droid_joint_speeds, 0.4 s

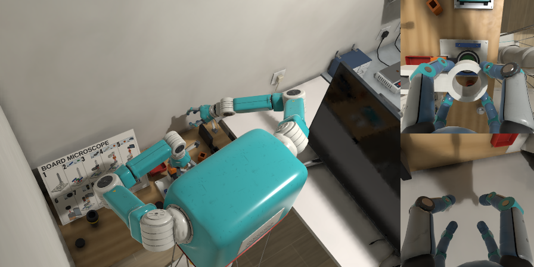R joints 38 62 -63 98 43 -27 23, 533 -285 962, 62 35 -70, 54 46 71, 52, tips 0 -33 123, 33 0 123, 0 33 123, -32 0 123. L joints 60 14 -69 101 62 -84 130, 325 -56 1005, -2 -24 -97, -78 -60 16, 52, tips 0 33 122, 34 0 123, 0 -32 122, -32 0 122. Torso joints 613. Base. Camera -352 557 2414, 43 -44 -79, -64 -77 8

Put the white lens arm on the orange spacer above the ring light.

[0.00, 0.00, 0.00, 0.00, 0.00, 0.00, 0.00, 0.59, 0.000, 0.000, 0.000, 0.000, 0.000, 0.000, 0.000, 0.000, 0.000, 0.000, 0.000, 0.000, -0.03, 0.00, -0.03, -0.02, -0.04, 0.04, -0.02, 0.71, 0.000, 0.000, 0.000, 0.000, 0.000, 0.000, 0.000, 0.000, 0.000, 0.000, 0.000, 0.000, 0.000, 0.000, 0.000, 0.000]
